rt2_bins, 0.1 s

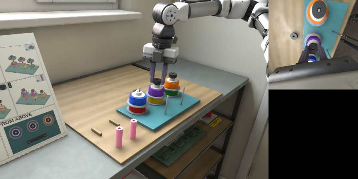R 612 48 106, 0 0 -100, -94 -35 0, 29. Base. Camera 185 676 404, 59 -70 -41, -74 -67 7

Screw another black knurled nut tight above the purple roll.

0 128 128 128 128 128 128 148 128 128 128
